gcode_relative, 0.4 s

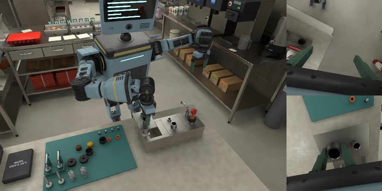R 516 -153 224, 0 0 -100, -97 22 -1, 36. L 342 383 296, 0 0 -100, 0 100 0, 110. Base. Camera 1089 -547 906, -67 44 -60, 54 84 2

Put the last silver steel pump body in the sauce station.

T1 G91 G1 X2.5 Y49.4 Z-4.1 A0.0 B0.0 C0.0 S0.3
